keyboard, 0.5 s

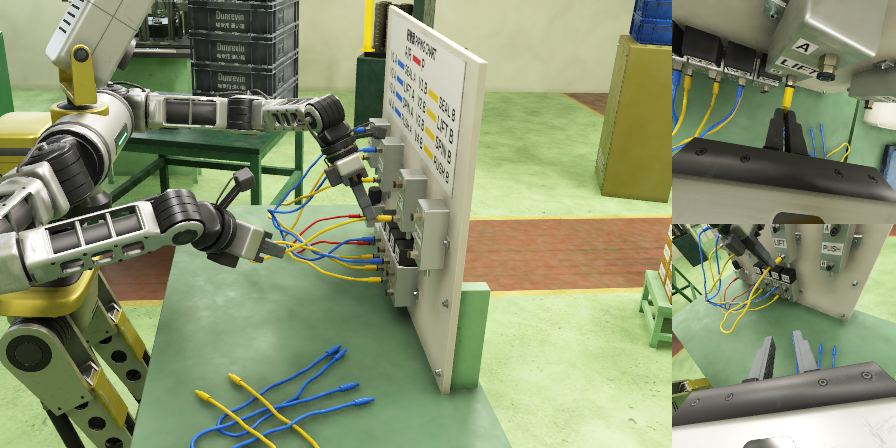R -90 477 1009, 53 51 68, 79 0 -61, 26. L 81 513 1251, 44 88 -19, 9 -25 -96, 4. Base. Camera 758, 1 39 92, 100 -3 0

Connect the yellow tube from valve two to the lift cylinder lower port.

R> d21 f34 w8 k4 e1 j4 L> z16
